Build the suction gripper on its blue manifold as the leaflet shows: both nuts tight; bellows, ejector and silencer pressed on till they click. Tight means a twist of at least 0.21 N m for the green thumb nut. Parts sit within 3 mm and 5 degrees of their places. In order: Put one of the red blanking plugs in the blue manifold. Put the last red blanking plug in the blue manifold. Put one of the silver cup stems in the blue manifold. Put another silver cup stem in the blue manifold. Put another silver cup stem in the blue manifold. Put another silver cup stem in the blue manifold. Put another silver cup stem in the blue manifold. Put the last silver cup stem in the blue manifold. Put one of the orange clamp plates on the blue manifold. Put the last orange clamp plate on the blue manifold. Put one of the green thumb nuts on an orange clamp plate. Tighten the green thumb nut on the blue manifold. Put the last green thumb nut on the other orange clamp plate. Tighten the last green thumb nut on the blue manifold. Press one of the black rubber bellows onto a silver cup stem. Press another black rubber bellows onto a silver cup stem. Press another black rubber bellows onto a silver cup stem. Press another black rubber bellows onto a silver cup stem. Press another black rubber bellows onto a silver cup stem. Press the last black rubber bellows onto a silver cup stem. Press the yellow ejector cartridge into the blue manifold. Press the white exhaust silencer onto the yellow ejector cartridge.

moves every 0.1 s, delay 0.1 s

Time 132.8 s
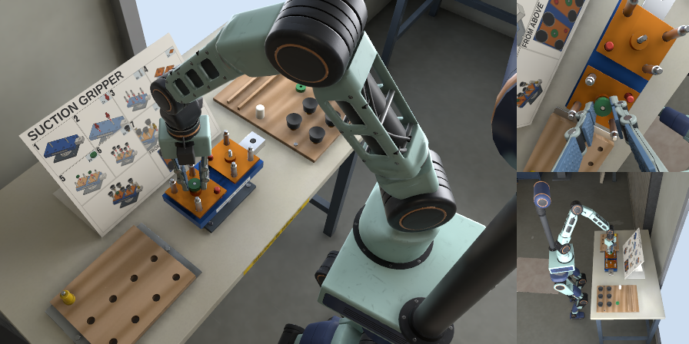C555 R460715395500600500600500501027e512585356

R500503500500547500500
R500503500500548500500
R500504500500547500500
R501504500500547500500
R501503500500548500500
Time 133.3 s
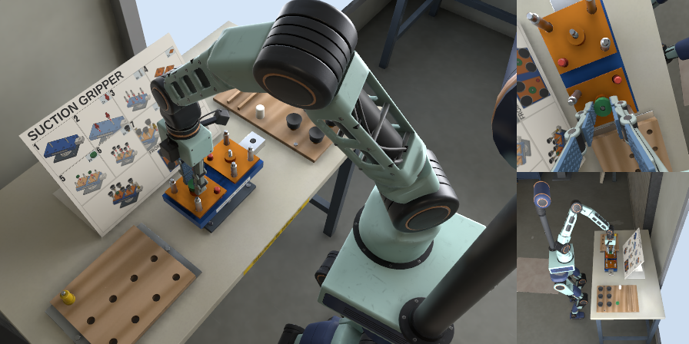C555 R460715395500600500558500419027e508587348

R501504500499547500500
R501504500499547500500
R501504500500546499500
R501504500500540499500
R501504500500522499500
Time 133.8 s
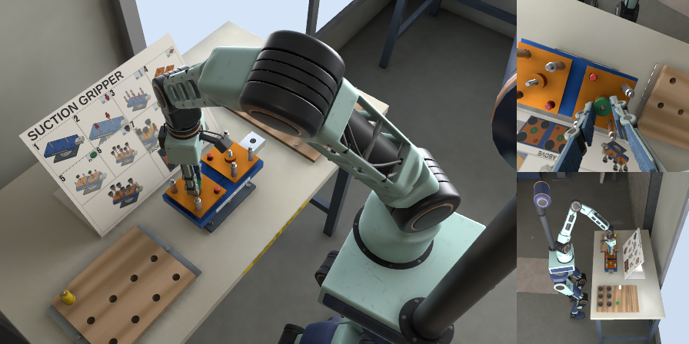C555 R460715395499600500480500402027e504591340

hold
hold
R501505500499497499514
R501505500499490499511
R500504500500472500500
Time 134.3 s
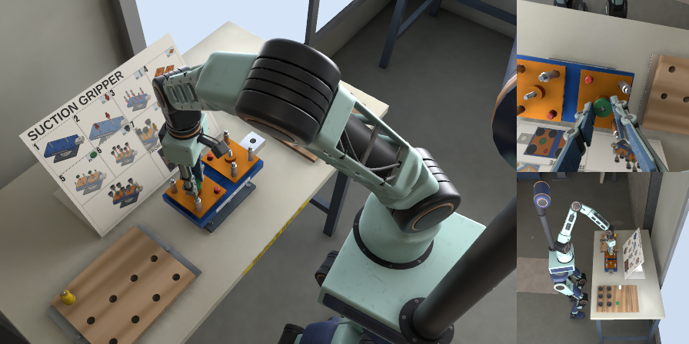C555 R460716395500600500480500402038e504592341

R500500500500454500500
R500499500500447500500
R499500500500446501500
R500500500500445501500
R500499500500446501500
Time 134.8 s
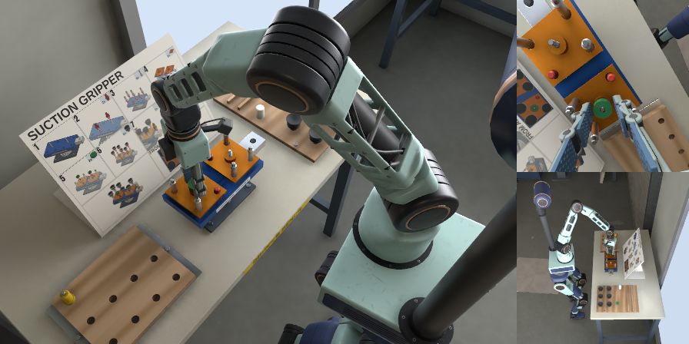C555 R460717395500600500569500427038e508587350

R500500500500446500500
R500500500500446500500
R500500500500445500500
R500499500500447501500
R500500500500445500500
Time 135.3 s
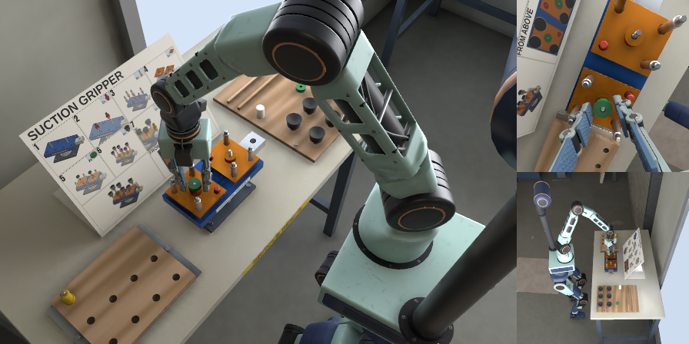C555 R460717395500600500598500521038e512584358

R500500500500446500500
R500500500500446500500
R500500500500446500500e505498510
R500500500500446500500
R500500500500446500500
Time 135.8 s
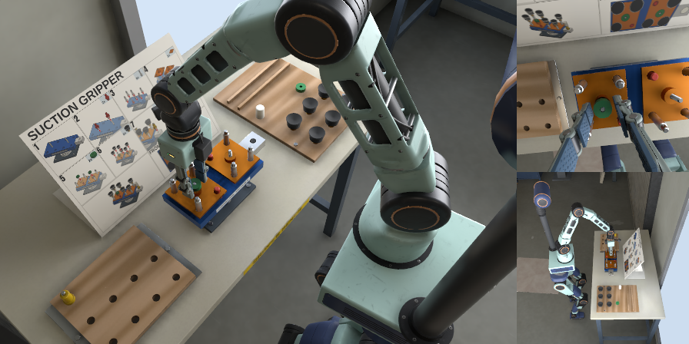C555 R460717395500600500532500595038e515583365

R500500500500446500500
R500500500500446500500
R500499500500446500500
R500499500500446500500
R500500500500446500500
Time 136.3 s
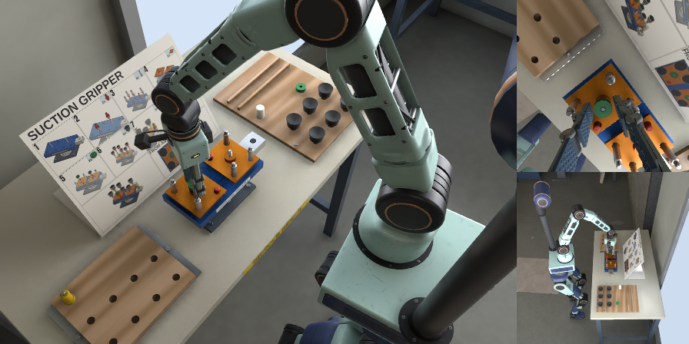C555 R460716395500600500436500577038e518583372

R500501500500445500500
R500501500500446500500
R500500500500446500500
R500500500500446500500
R500500500500446500500e504501510
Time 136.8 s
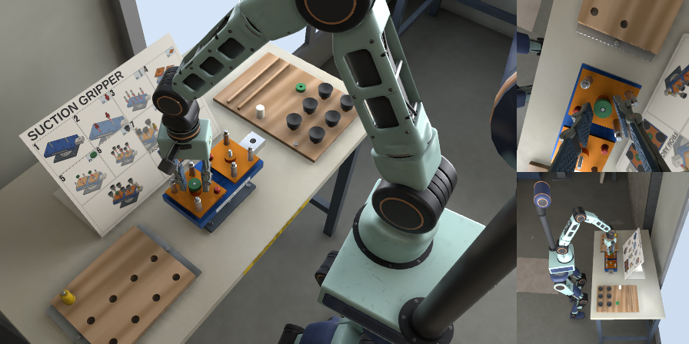C555 R460717395500600500401500485038e521583379

R500500500500446500500
R500500500500450500500
R501500501500468500500
hold
R500500499
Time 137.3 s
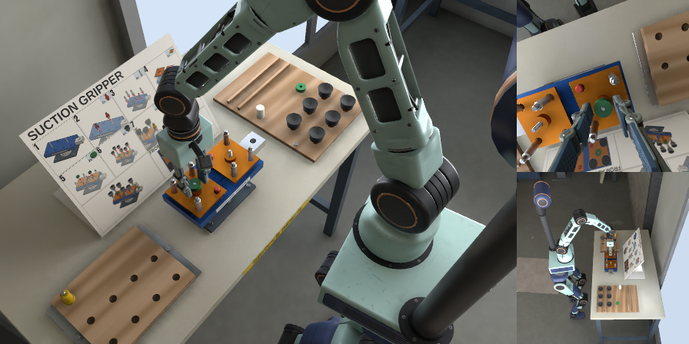C555 R461716395500600500434500425038e523584384

R500500499500500500500
R500500500
hold
R500500500500501500462
R500500500500504500500
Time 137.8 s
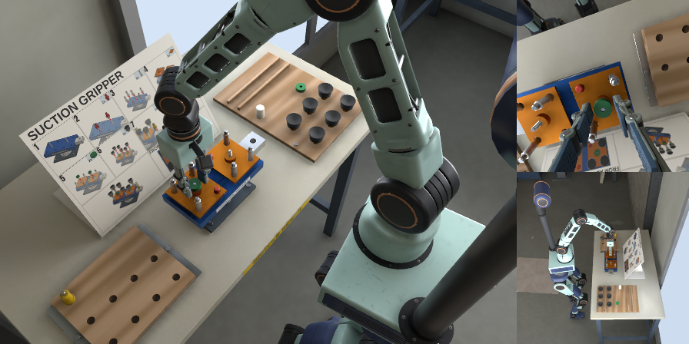C555 R460717395500600500434500425038e523584384

R500500500500511500500
R500500500500528500500
R500500500500545500500
R500500500500553500500
R500500500500555500500
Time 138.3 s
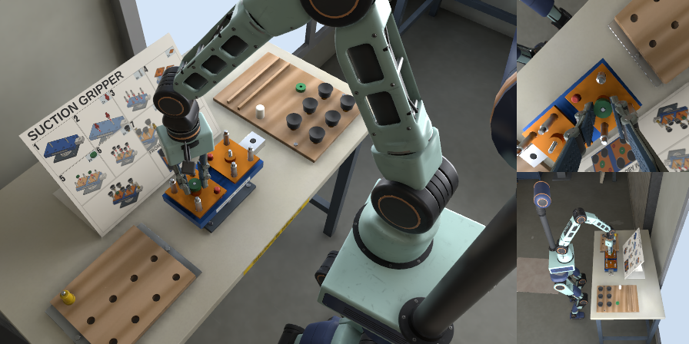C555 R460717395500600500403500476028e521583379

R500500500500555500500
R500500500500555500500
R500500500500554501500
R500500500500554501500
R500500500500555500500
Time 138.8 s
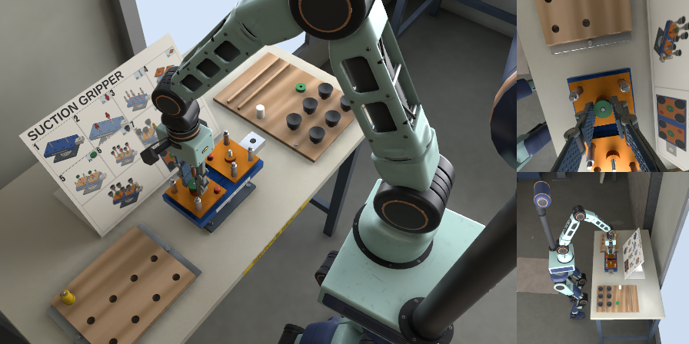C555 R460717395500600500429500571028e518583373

R500500500500555500500e494500485
R500500500500554500500
R500500500500554500500
R500500500500554500500
R500500500500555500500
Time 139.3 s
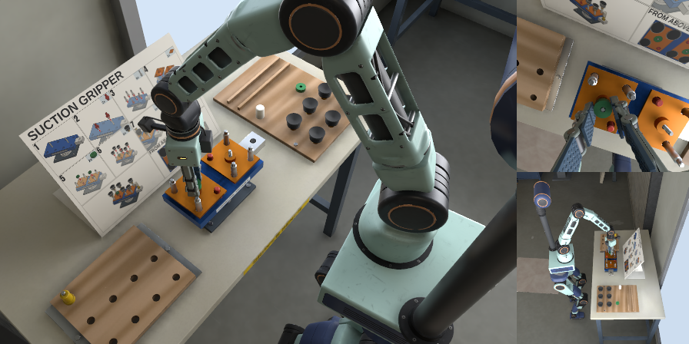C555 R460717395500600500524500597028e515583366

R500500500500555500500
R500500500500554500500
R500500500500554500500
R500500499500555500500e493503483
R500500499500554500500
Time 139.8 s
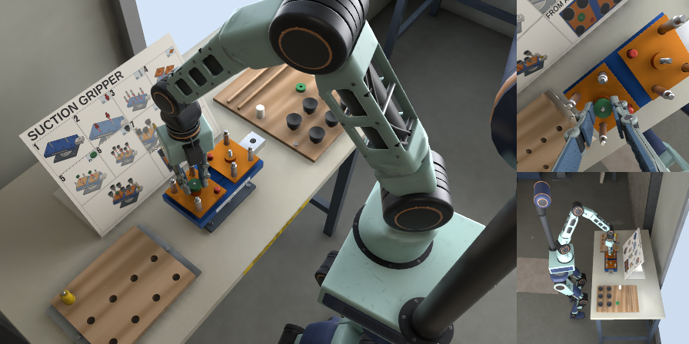C555 R460717395500600500596500529028e512584358

R500500499500554500500
R500500499499554500500
R500500499499555500500
R500500499500555500500
R500500499500554499500
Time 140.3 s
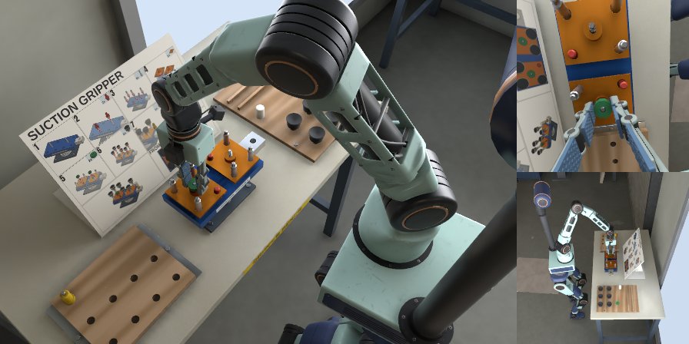C555 R460717395500600500574500432028e509587350

R500500499500553499500
R500500499500554499500e489510480
R500500500499555499500
R500500500499551499500
R500500500500532500500
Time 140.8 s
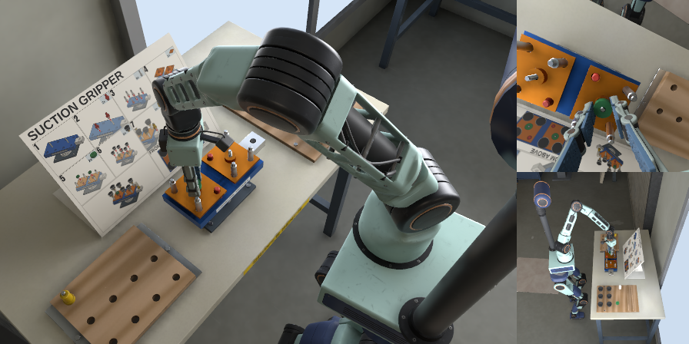C555 R460716395500600500492500400028e505590343

R500500500500511500500
hold
hold
R500500500500496500514
R500500500500489500510
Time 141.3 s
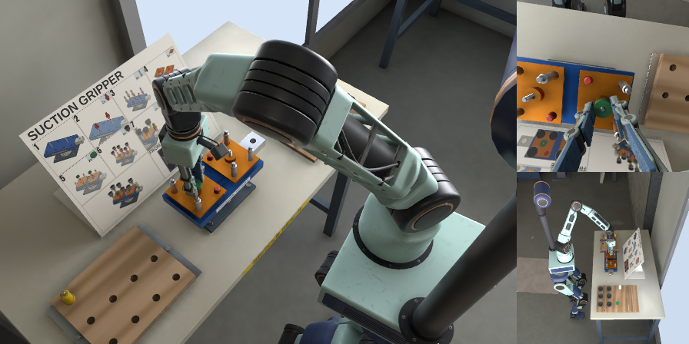C555 R460716395500600500475500403028e503592340

R500500500500472500500
R500500500500454500500
R500500500500447500500
R500500500500446500500
R500500500500445500500
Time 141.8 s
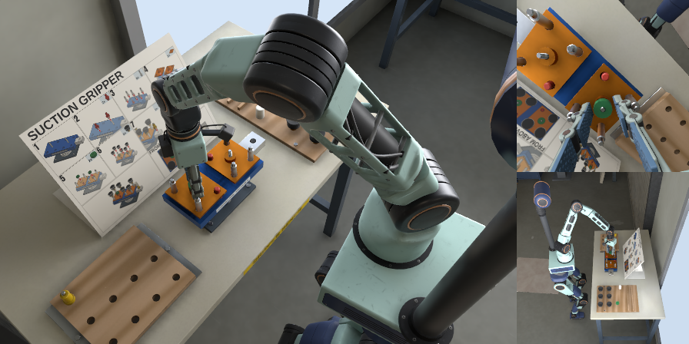C555 R460717395500600500542500409038e506589346

R500499500500445501500
R500499500500445500500
R500500500500446500500
R500500500500446500500
R500499500500445500500e506497512
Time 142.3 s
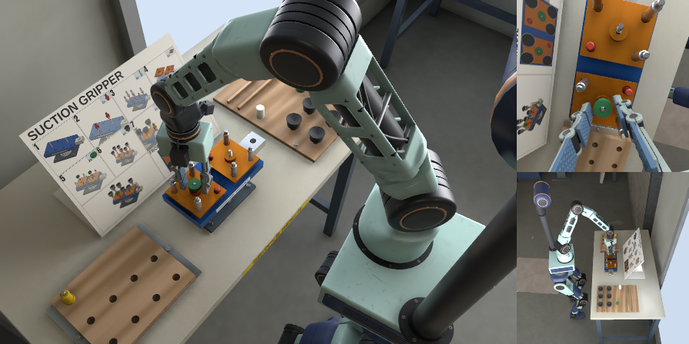C555 R460717395500600501600500501038e512585357

R500500500500446500500
R500500500500446500500
R500500500500446500500
R500500500500446500500
R500500500500446500500
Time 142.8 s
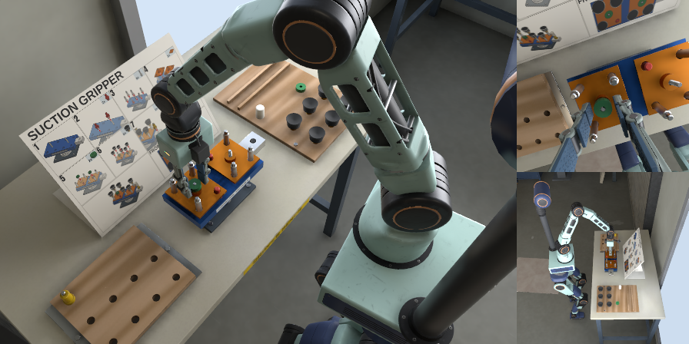C555 R460717395500600501551500586038e515583364

R500500500500446500500
R500500500500446500500
R500500500500446500500
R500499500500446500500
R500499500500446500500
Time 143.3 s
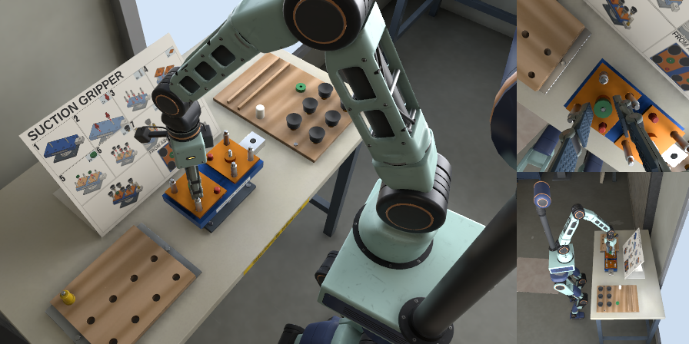C555 R460717395500600500453500588038e518583371

R500500501500446500500
R500501501500446500500
R500500500500446500500
R500500500500446500500e503501509
R500500500500445500500
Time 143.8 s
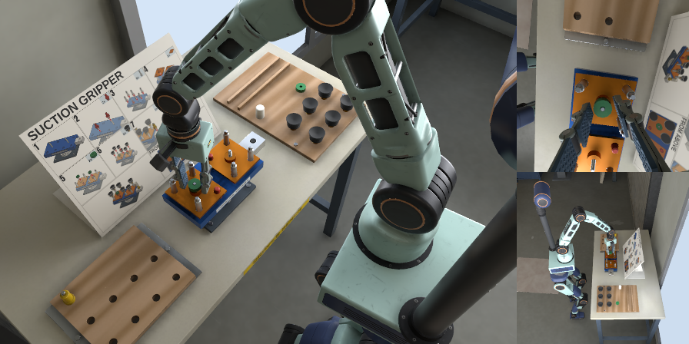C555 R460717395500600500400500505038e520583378

R500500500500445500500
R500500500500445500500
R500500500500450500500
R500500500500469500500
R500500500500490500500
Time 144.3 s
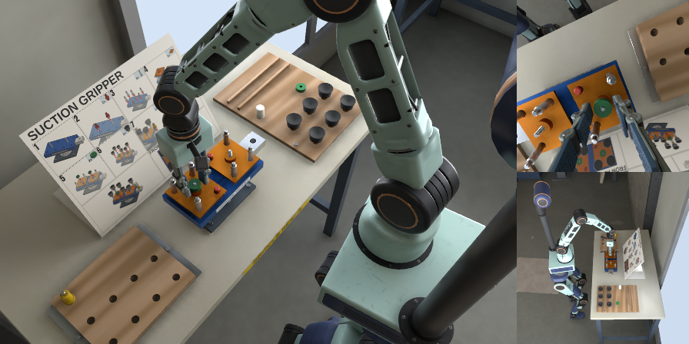C555 R460717395500600500433500426038e523584384

hold
hold
R500500500500504500462
R500500500500511500500
R500500500500528500500
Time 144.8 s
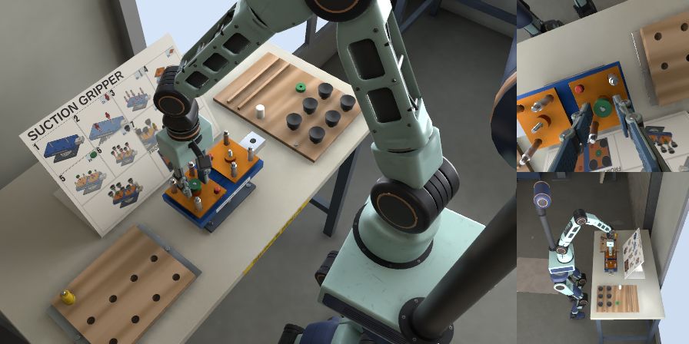C555 R460717395500600500428500430031e522584383

R500500500500545500500
R500500500500553500500
R500500500500554500500
R500500500500554500500
R500500500500554500500
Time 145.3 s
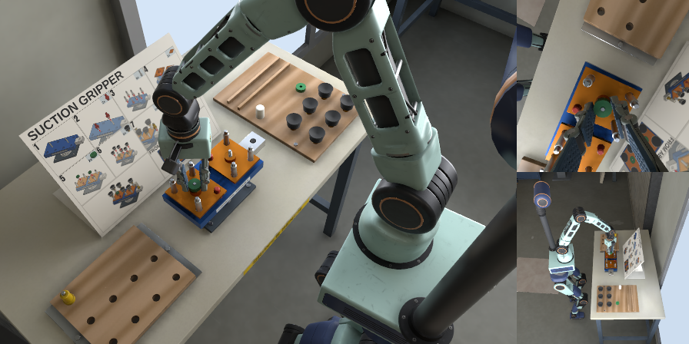C555 R460717395500600500400500507028e520583378

R500500500500555500500
R500500500500554500500
R500500500500554500500
R500500500500554500500
R500500500500555500500e494500484
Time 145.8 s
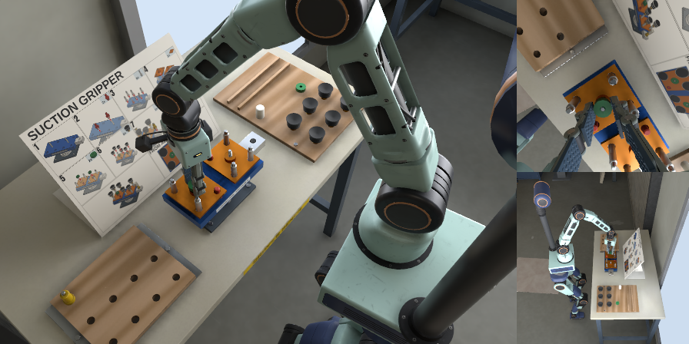C555 R460717395500600500464500593028e517583370

R500500500500554500500
R500500500500554500500
R500500500500554500500
R500500500500555500500
R500500500500554500500
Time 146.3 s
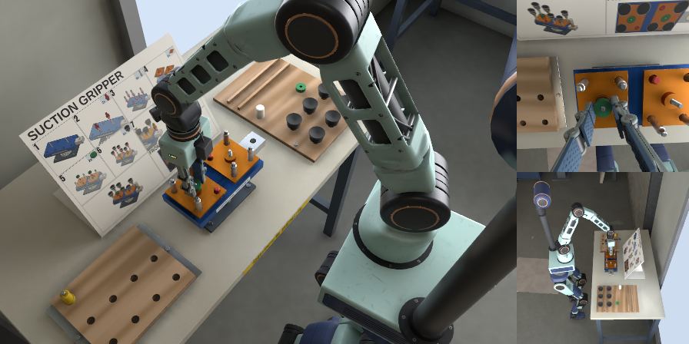C555 R460717395500600500561500579028e514584363

R500500500500555500500
R500500500499554500500
R500500500499554500500
R500500500500554500500e492504483
R500500500500554500500
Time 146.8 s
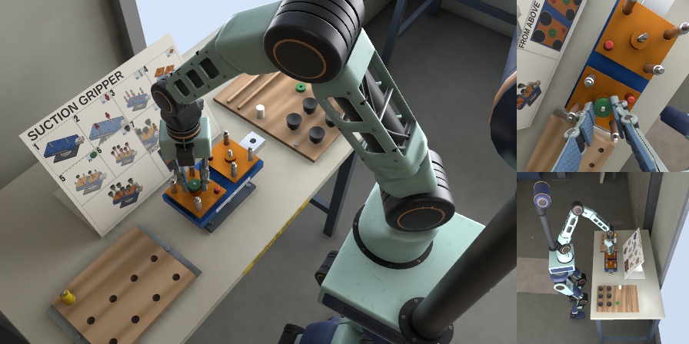C555 R460717395500600500599500489028e511585355

R500500500500555500500
R500500500500555499500
R500500500500554499500
R501500500500554499500
R501500500500555499500
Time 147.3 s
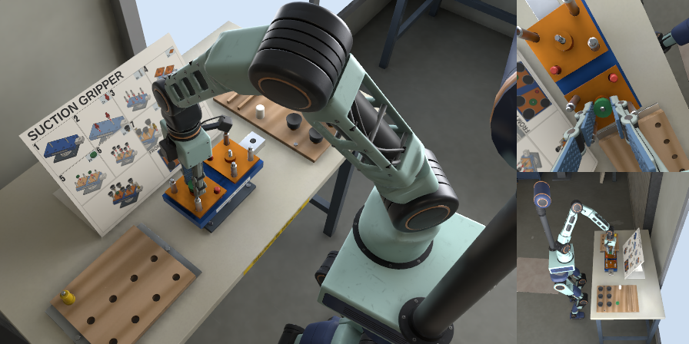C555 R460717395499600500541500409028e507588347

R501500500499555499500
R501500500499551499500
R501500500500531499500
R501500500500511499500
hold
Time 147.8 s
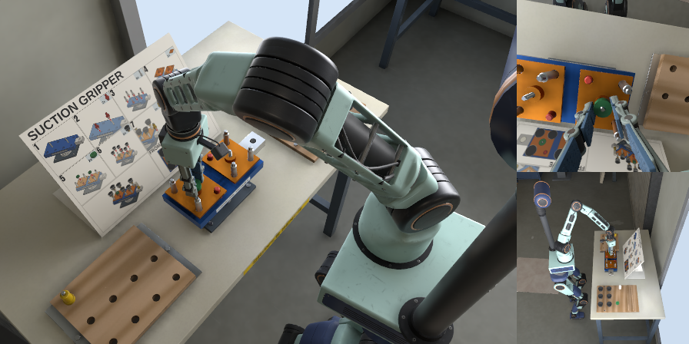C555 R460717395500600500473500404028e504592340

hold
R501500500500496500515e499501499
R501500500500489500509
R501500500500471500500
R500500500500454500500
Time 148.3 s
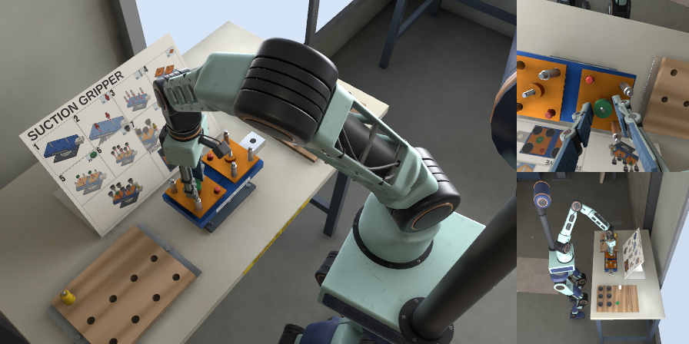C555 R461717395500600500486500401037e504592340

R499499500500447500500
R499499500500446500500
R500500500500445500500
R500500500500445501500
R500499500500446500500
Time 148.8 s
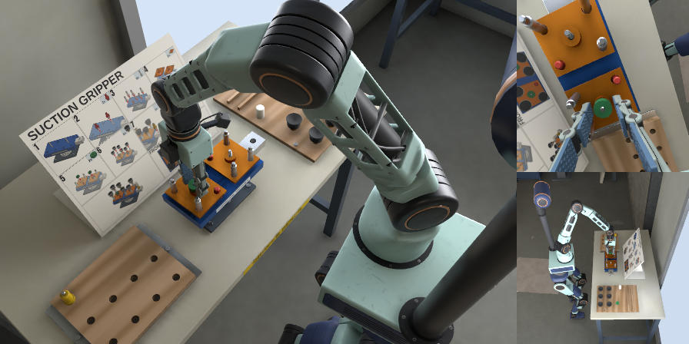C555 R460717395500600500582500443037e509586352

R500499500500446500500
R499500500500445500500
R500500500500446500500
R500500500500446500500
R500500500500446500500
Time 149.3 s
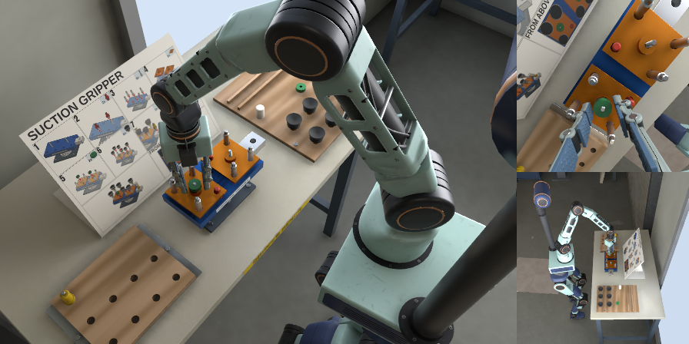C555 R460717395500600500591500541037e513584360

R500499500500446500500
R500499500500446500500
R500500500500446500500
R500500500500446500500e505499510
R500500500500445500500
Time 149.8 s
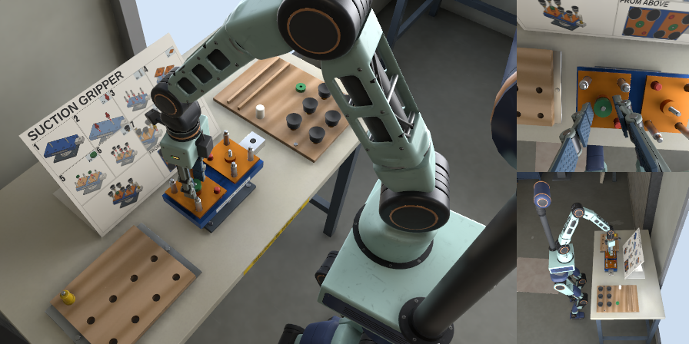C555 R460717395500600500513500599037e516583367

R500500500500445500500
R500500500500445500500
R500500500500446500500
R500500500500446500500
R500500500500446500500
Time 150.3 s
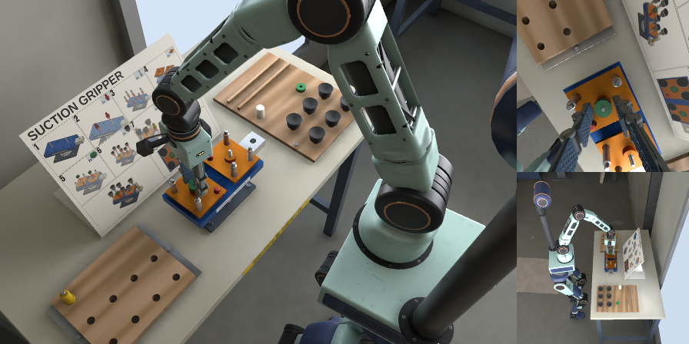C555 R460717395500600500421500562037e519583374

R500500500500446500500
R500500500500446500500
R500500501500445500500
R500500501500446500500
R500500500500447500500e503502510
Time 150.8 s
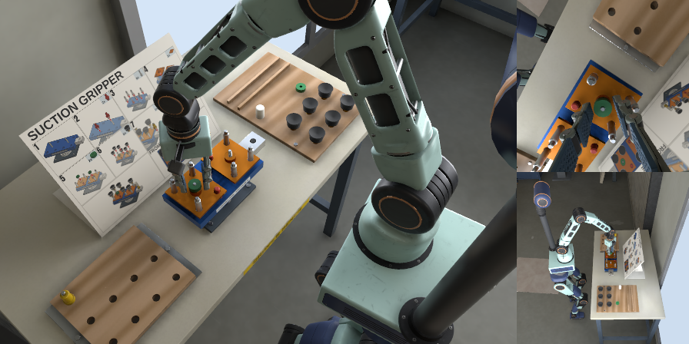C555 R460717395500600500403500474037e521583379

R500500499500450500500
R500500499500468500500
hold
R500500500500499500500
hold
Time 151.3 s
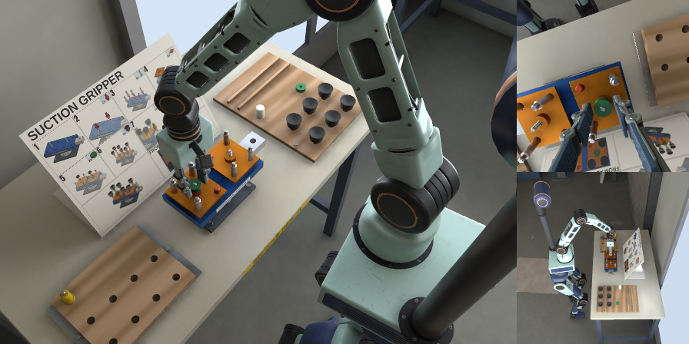C555 R460717395500600500434500425037e523584384

R500500500500501500462
R500500500500504500500
R500500500500511500500
R500500500500528500500
R500500500500545500500
R500500500500553500500
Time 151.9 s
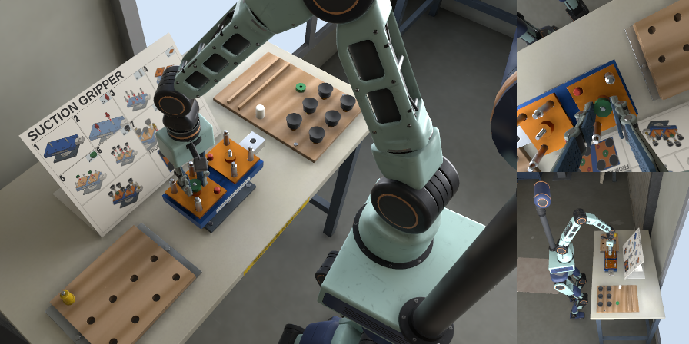C555 R460717395500600500419500441027e522584382

R500500500500555500500
R500500500500554500500
R500500500500554500500
R500500500500554500500
R500500500500554500500
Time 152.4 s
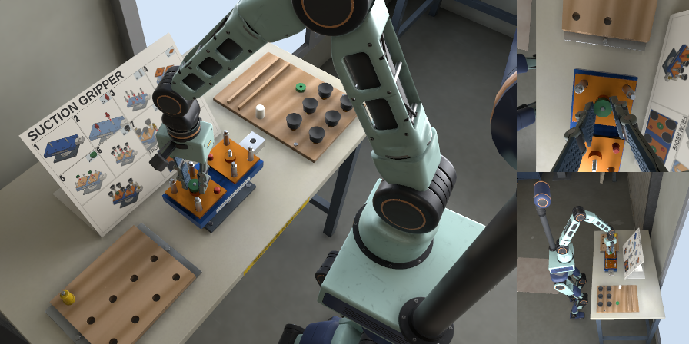C555 R460717395500600500412500547027e519583374

R500500500500554500500
R500500500500554500500
R500500500500554500500
R500500500500554500500e494501485
R500500500500554500500
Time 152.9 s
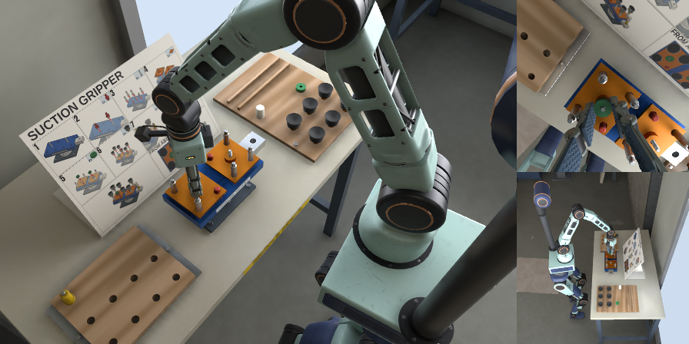C555 R460717395500600500494500600027e516583367

R500500500499554500500
R500500500499555500500
R500500500500555500500
R500500500500554500500
R500500500500554500500
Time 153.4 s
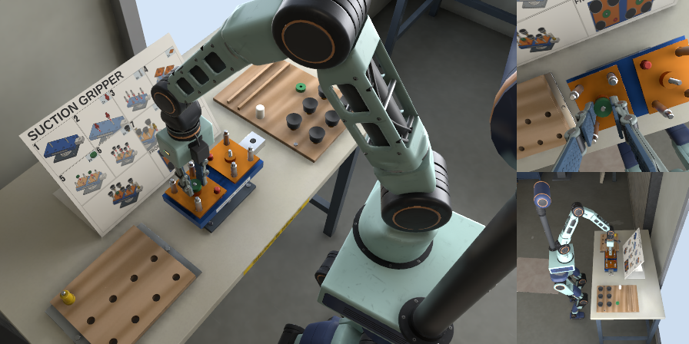C555 R460717395500600500576500564027e514584362

R500500500500554500500e492504483
R500500500500554500500
R500500500500554499500
R500500500500554499500
R500500500500555499500
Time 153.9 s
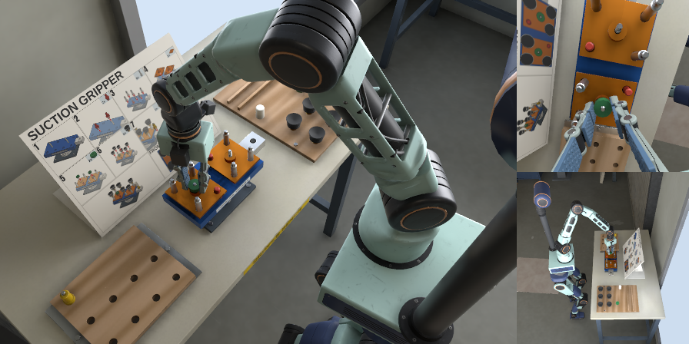C555 R460717395500600500591500459027e509586352

R500500500500555500500
R500500500500553500500
R500500500500554499500
R500500500500554499500
R501500500500551500500
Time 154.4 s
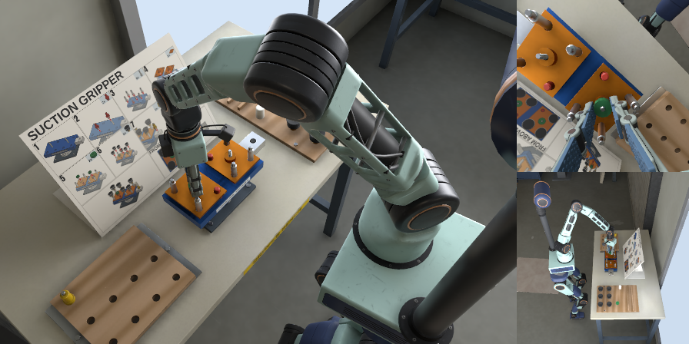C555 R460717395500600500512500401027e505590343

R500500500500532500500
hold
hold
R500500500500500500500
R500500500500500500515
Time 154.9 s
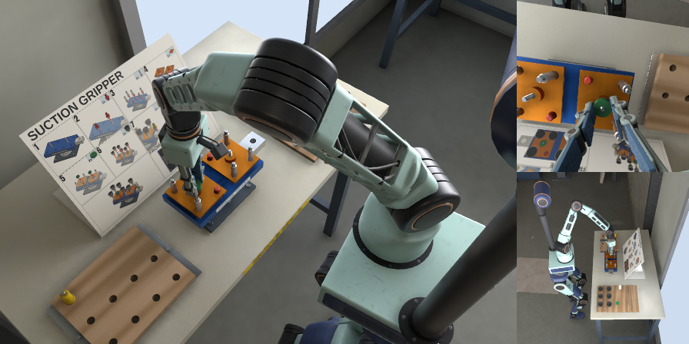C555 R460717395500600500474500404027e503592340

R500500500500496500511
R500500500500489500500
R501500500500473500500e503496506
R500500500500457500500
R500500499500450500500
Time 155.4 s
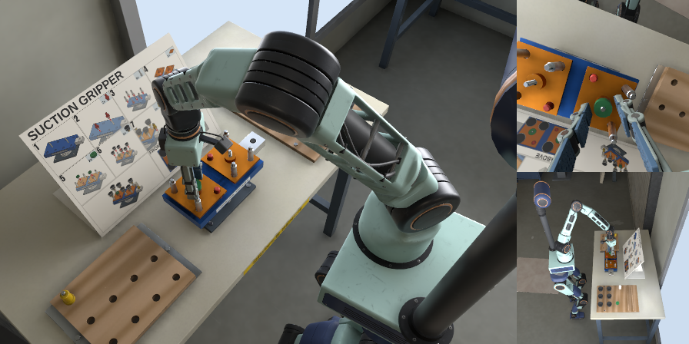C555 R460717395500600500503500400042e504591342

R500500500500450501500
R500499500500449501500
R500499500500449500500
R500500500500449500500
R500500500500449500500
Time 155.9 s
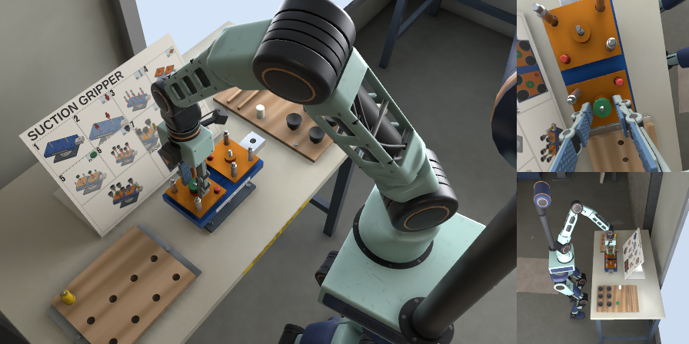C555 R460717395500600500584500445038e509587351

R500500500500449500500
R500499500500449500500
R500499500500448501500
R500500500500449501500
R500500500500450500500
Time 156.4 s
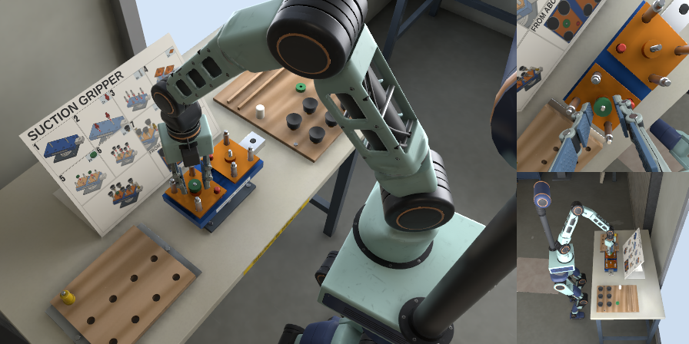C555 R460717395499600500588500547038e513584360

R500500500500449499500
R500500500500448500500
R500500500500448500500
R500500501500449500500
R499500500500449500500
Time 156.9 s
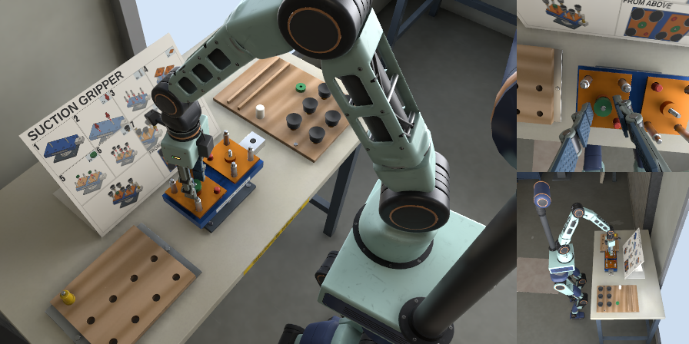C555 R460717395500600500511500599038e516583367

R500500500500449500500e504500508
R500499500500449500500
R500500500500450500500
R500500501500450500500
R500500500500449500500
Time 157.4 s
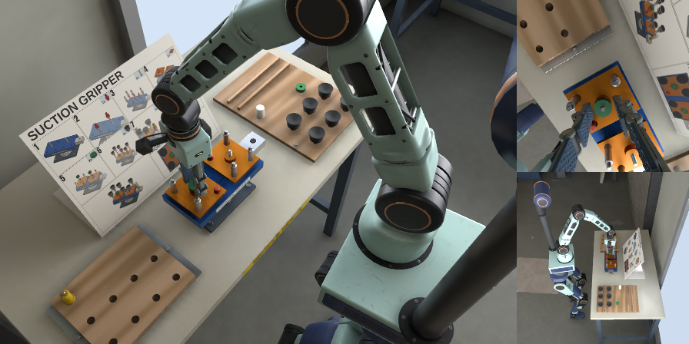C555 R460717395500600500425500566038e518583373

R500500500500449500500
R500500500500449500500
R500500500500449500500
R500500500500448500500
R500500500500453500500
